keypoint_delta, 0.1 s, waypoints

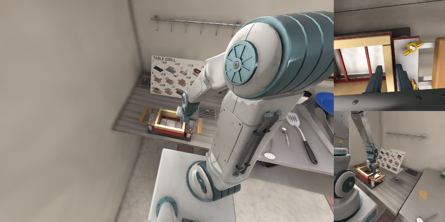R 109 606 337, -1 100 1, 98 1 -22, 26. Base. Camera 719, 0 82 57, 100 0 0

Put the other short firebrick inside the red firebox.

R499480499496500503508500501 B500500500
